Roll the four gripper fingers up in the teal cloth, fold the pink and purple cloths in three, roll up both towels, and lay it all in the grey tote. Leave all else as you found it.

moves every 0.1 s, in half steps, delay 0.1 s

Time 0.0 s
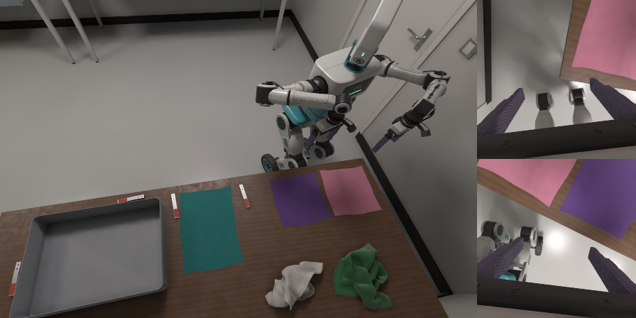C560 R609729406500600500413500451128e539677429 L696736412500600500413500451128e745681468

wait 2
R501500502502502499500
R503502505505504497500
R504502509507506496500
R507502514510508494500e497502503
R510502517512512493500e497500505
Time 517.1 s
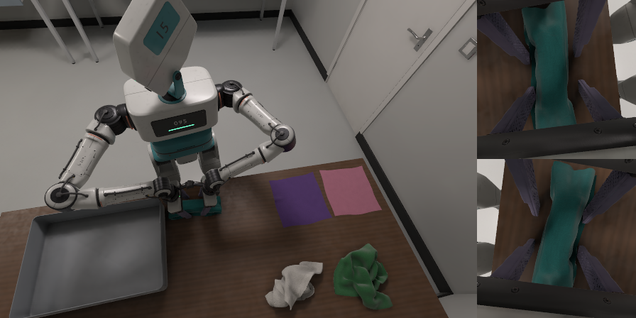C560 R457772338524597505520501402090e370690315 L473772341476597495480500598090e552676373

R500472500500500500506 L500470500500500500506
R500456500 L500456500
R500448500500500500492 L502446500500500500492e504466509
R498444500 L510444502e509466515
R492442498500500500484 L520442503500500500484e520468526
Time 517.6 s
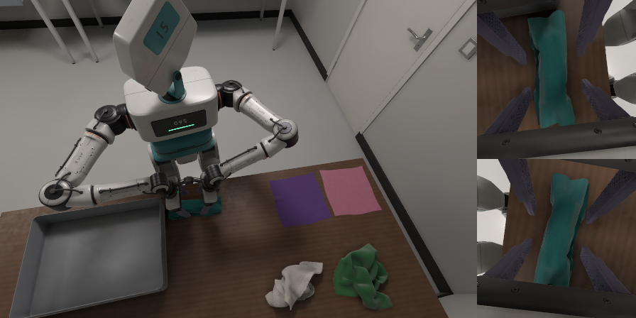C560 R457760337524597505520500402096e369684315 L474760341476597495480500598096e554669376

R488438497 L533440506e528470536
R484440496 L539440508e531472541
R490462498 L527462507
hold
hold
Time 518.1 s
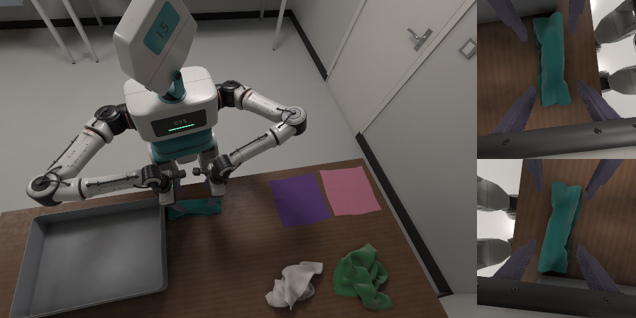C560 R454748337524597505520500402080e365678316 L481748343476597495480500598080e560664383

hold
L500500500
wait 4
L500500498
hold
hold
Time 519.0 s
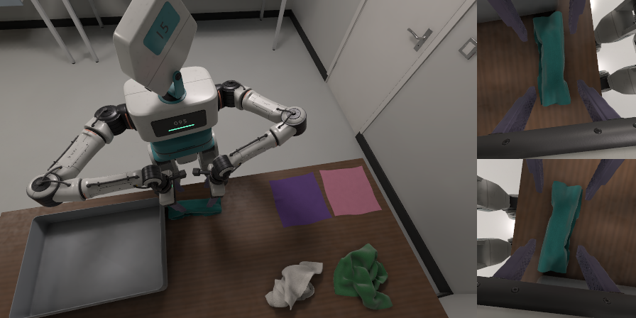C560 R454748337524597505520500402080e365678316 L481748342476597495480500598080e560664383

hold
B500500502
B499500506
B498500513
B497500520
B496500527
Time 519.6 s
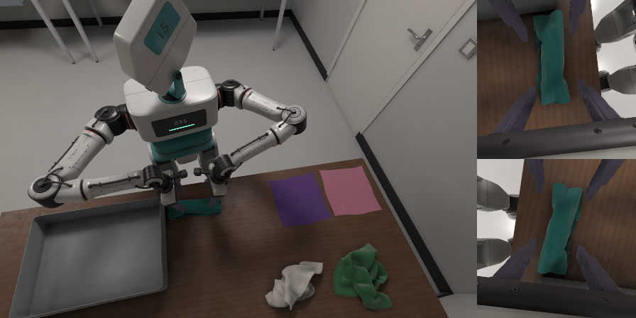C560 R456748338524597506523500403080e369678314 L483748344476597494477500597080e561664388

B496500534
L502500500 B495500540
B494500546
R502500500500498500500 B493499552
B492499557
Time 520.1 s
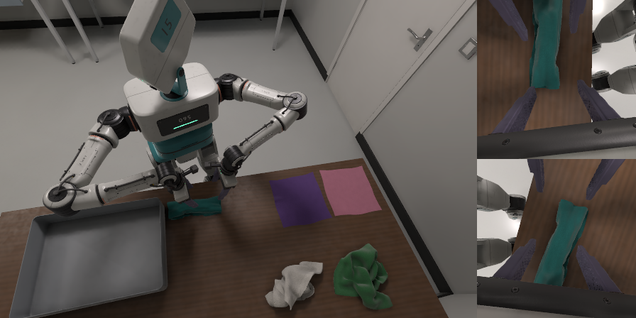C560 R468748343522597509537500407080e386678306 L493748353477597491463500593080e563664411

B491500562
B491500566
B491499570
B490499574
B490499577
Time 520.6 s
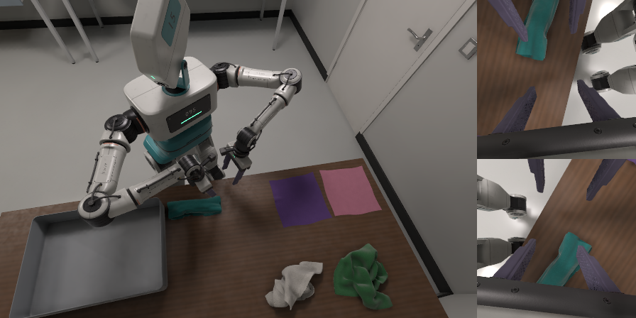C560 R485749357519597515560501420080e416678300 L507748373480597485441500581080e560664447

B489499579
B489499581
B489499582
B489499583
B489500583
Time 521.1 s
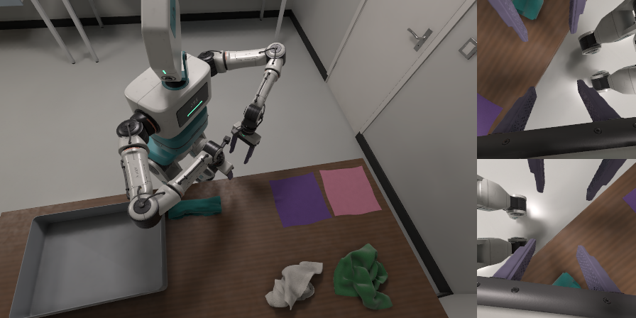C560 R500749378514597520582501442080e452678303 L516748400485597480419500559080e544664487

L500500502 B489500583
B489499582
B489499580
B490499577
B490499574
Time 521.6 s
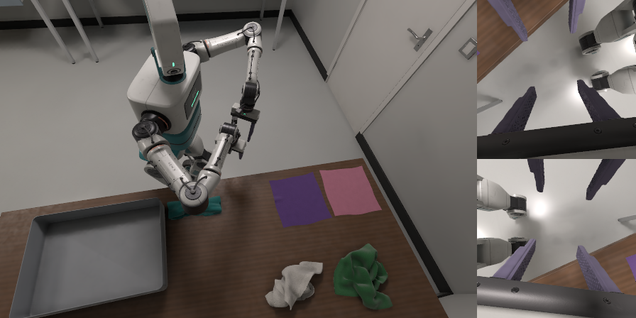C560 R508749404507597523595501470080e485678318 L516748430492597476405500531080e516664521

B490499571
B491500568
B492500564
R500500500 B492500558
L500500498 B493499553
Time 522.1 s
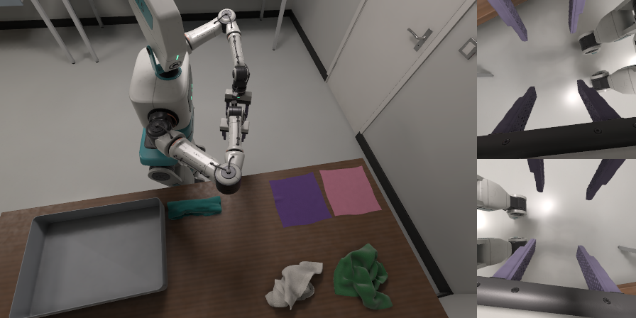C560 R508749426500597524600501496080e508678336 L509748453499597475400500505080e487664541

B494499547
B494500542
B495500535
B496500529
R500500498 B497500522
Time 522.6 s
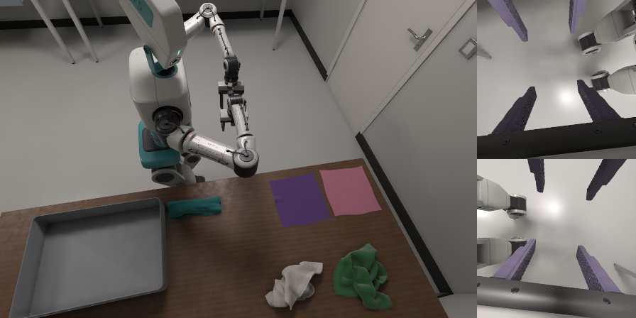C560 R505748439497597524599500512080e519678350 L502748466503597475401500489080e467664549

L502500499 B498500515
B499500508
L500500498 B501500503
B506500500
B514500500
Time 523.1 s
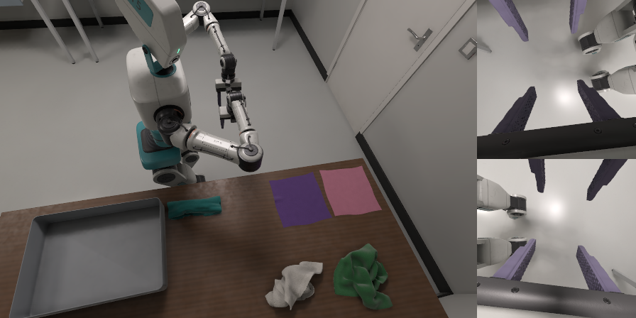C560 R504748442496597524599500516080e521678353 L501748469504597476401500485080e464664550

B523500500
B530500500
B537500500
B544500500
B550500500
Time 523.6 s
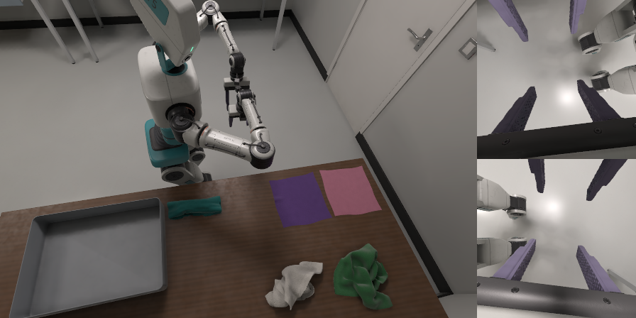C560 R519748447496597524599500516080e538678358 L515748474504597476401500485080e481664555

B555500500
B559500500
B563500500
B566500500
B568500500
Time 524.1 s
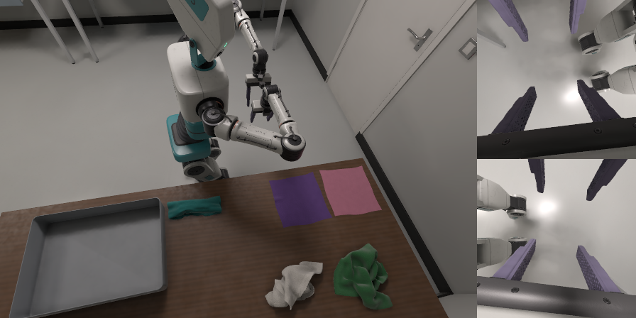C560 R550748457496597524599500516080e570678368 L546748484504597476401500485080e513664566

B569500500
B570500500
B570500500
B568500500
B566500500
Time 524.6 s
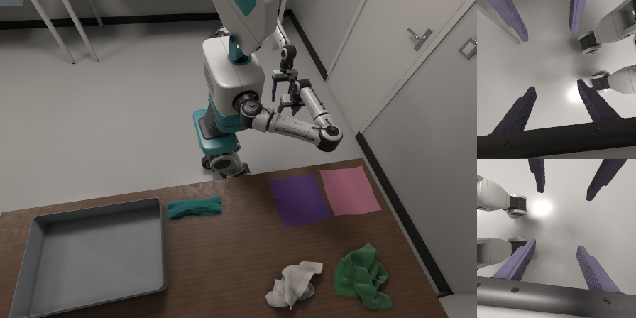C560 R587749469496597524599500516080e606678380 L583748496504597476401500485080e549664578

B562500500
B558500500
B554500500
B549500500
B542500500
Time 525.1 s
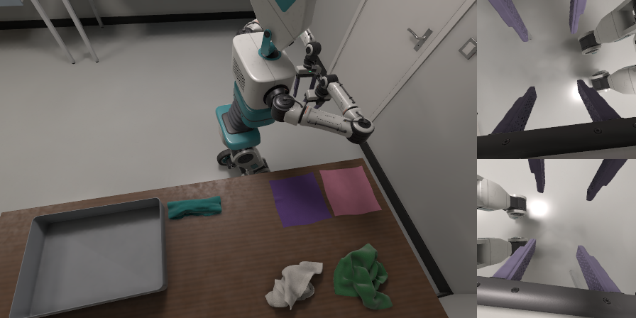C560 R618748479496597524599501516080e636678390 L614748506504597476401500485080e579664587

B535500500
B528500500
B521500500
B514500500
hold
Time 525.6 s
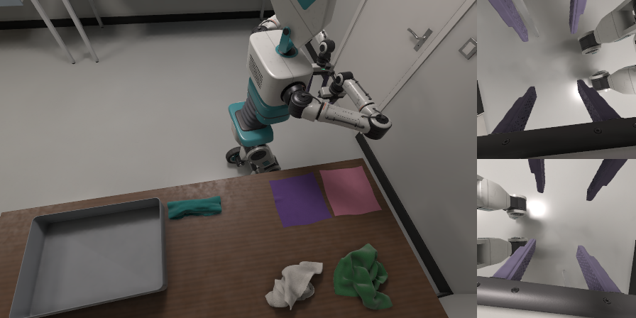C560 R633749484495597524599501516080e650678395 L629748511504597476401500485080e593664592

B501500497
B501500491
B503500484
B505500477
R500500498500502500500 B506500470
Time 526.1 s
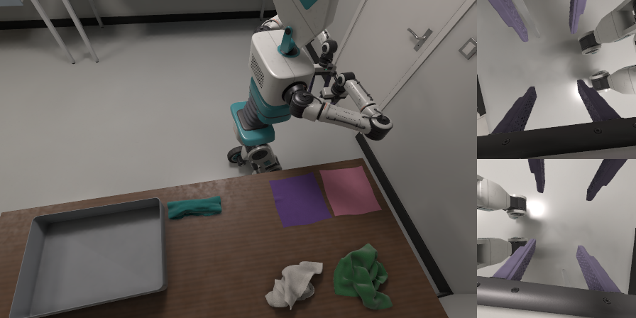C560 R635748482497597524599500513080e647678390 L632748509503597475401500488080e599664590

B507500463
L500500498 B507500457
B508499451
B510499446
B511500441
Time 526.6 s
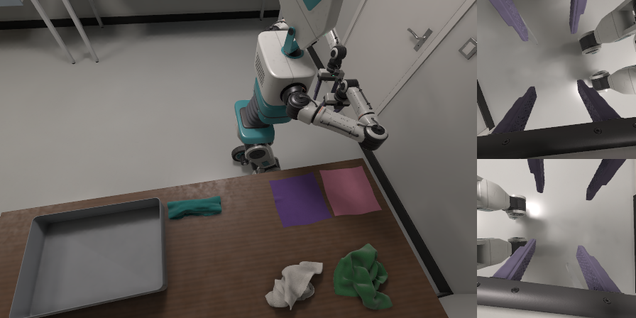C560 R638748468501597524600500496080e635678375 L640748496499597475400500504080e622664580

B511500436
L500500500500502500500 B511499432
R499500498 B512499428
B513499425
B514499422
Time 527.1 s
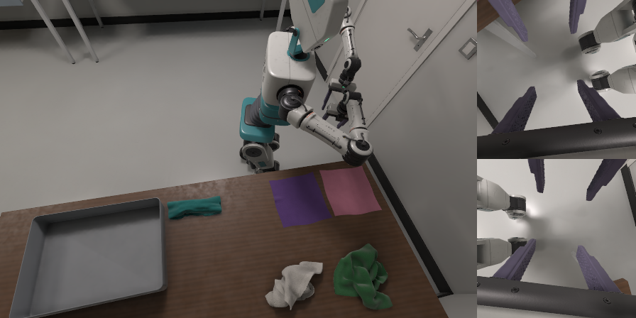C560 R639748446507597523595500470080e612678357 L648748472492597477405500531080e654664558

B514499420
B514499418
B514499417
B514499417
B514499417
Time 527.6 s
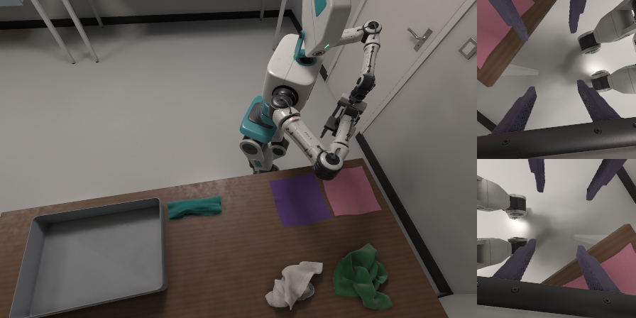C560 R633748421514597520582500442080e579678344 L650748443485597480419500558080e681664522

B514499418
B514499420
B514499422
B513499424
B513499427
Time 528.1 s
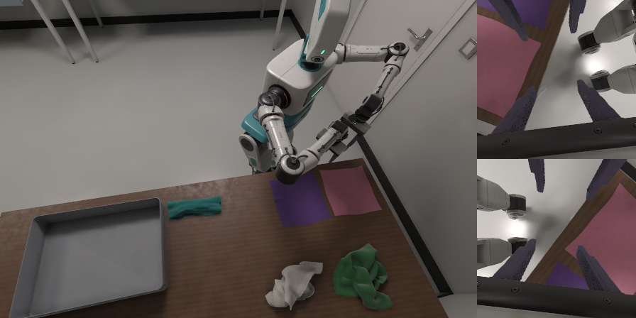C560 R620748398519597515560500420080e545678342 L642748414480597486441500580080e696664481

B512499431
B511499436
B510500440
B509500445
B509500450
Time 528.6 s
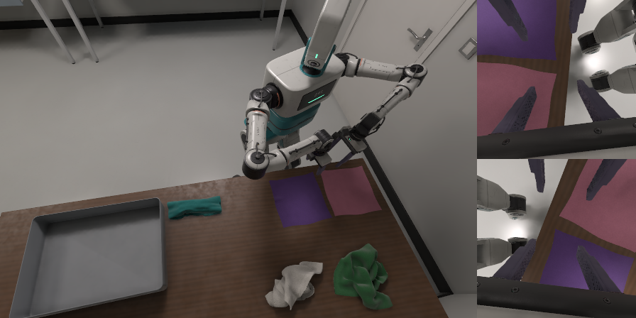C560 R604748384523597510538500408080e518678348 L630748394477597491463500593080e699664446

B508499456
B507499463
R502500500 B505500469
B504500476
L501500502 B503500483
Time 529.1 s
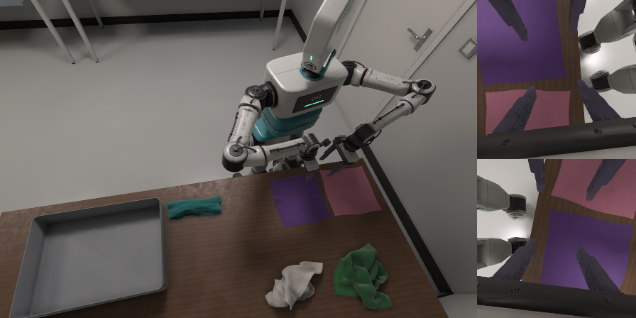C560 R594748377524597506524500403080e505678353 L620748383476597495477500597080e697664426

L502500500500498500500 B502500490
hold
hold
hold
hold
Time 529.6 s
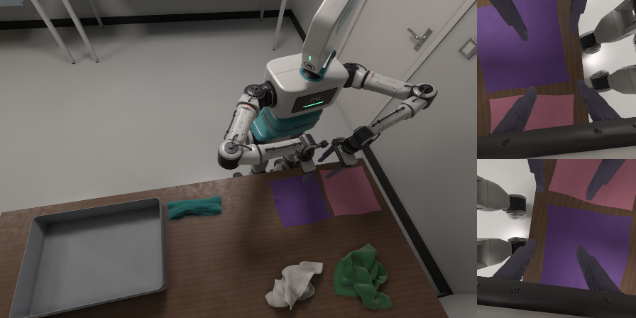C560 R592748376524597506522500402080e503678354 L619748382476597495478500598080e696664424

R524506510499502504492 L541506510501502496491
R551510519498502510483 L583510523501502490483
R562512524495502511500 L600512527501502490500
R558512523496504509483 L596512526501502490475e540502564
R554512522496504509500 L595512526501502488500e534500562
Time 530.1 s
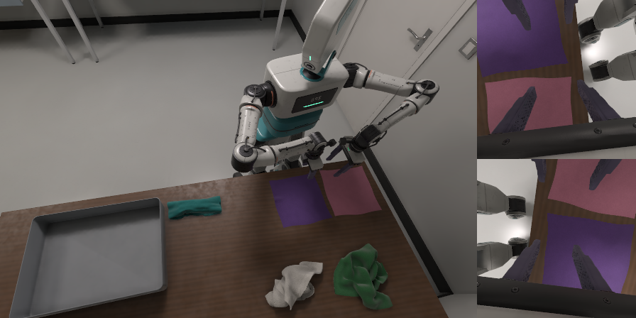C560 R602751380518598503520500402055e523678351 L636751387482598495480501598070e706665437

R556512522496502509492 L596512526501504488487e528504561
R560512523496502509500 L598514527501504488500e529510565
R558510523498504510492 L596512526501502488492e525512564
R558510523498504510500 L595512526501502488500e521512563
R558512523496502509491 L595512526501502488492e517514562
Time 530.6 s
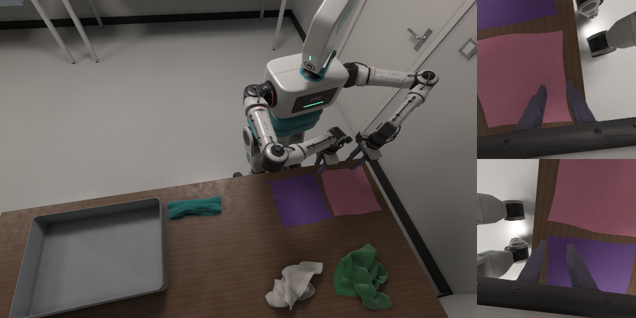C560 R618754387508600500517498401039e549677354 L662754394492600496483502598038e713668455

R558512523496502509500 L596512526501502488500e513512561
R552510521496504507500 L591510523501502488500
R532506512497502503500 L554506514
R512502503 L517504506
L500500500
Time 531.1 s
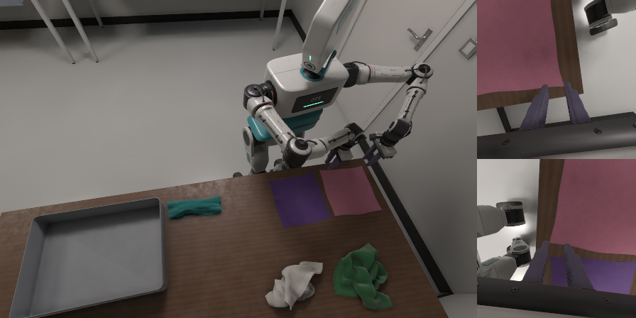C560 R630756392500600496515496401030e564678360 L682756399500600497484503599030e715671467

hold
R500500500
hold
hold
R499500498
hold
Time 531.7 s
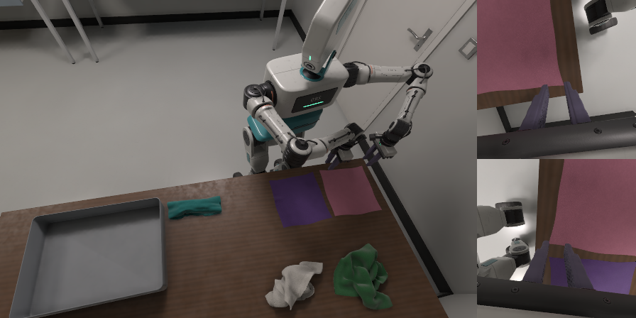C560 R630756391501600496515496401030e563678360 L682756399500600497484503599030e715671466

hold
hold
R502538500 L500538500500502500500
R504572501500502500500 L500574500
R504574501 L500574500
R502556500e505524503 L500554500
